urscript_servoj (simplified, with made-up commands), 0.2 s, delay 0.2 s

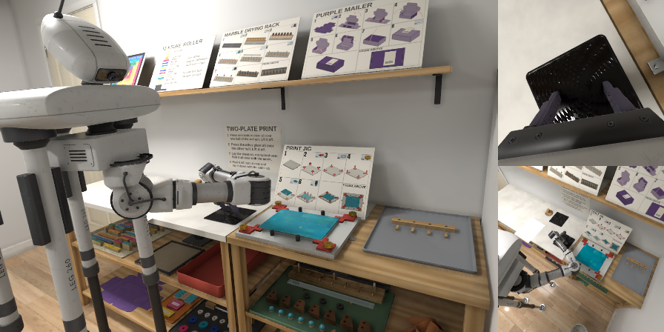R joints -32 83 -94 113 56 -87 86, 294 536 817, 21 38 -90, 87 -50 0, 80. Torso joints 593. Base. Camera 812 -667 1326, -32 92 -23, 95 31 -7
servoj([-0.5601, 1.4437, -1.6358, 1.9762, 0.9797, -1.5237, 1.5027])
rq_move(70)
set_torso([0.593])
set_base([0.000, 0.000, 0.0000])

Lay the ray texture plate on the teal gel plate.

servoj([-0.4797, 1.4280, -1.6752, 2.2198, 0.9607, -1.6019, 1.6503])
rq_move(69)
set_torso([0.592])
set_base([0.000, 0.000, 0.0001])
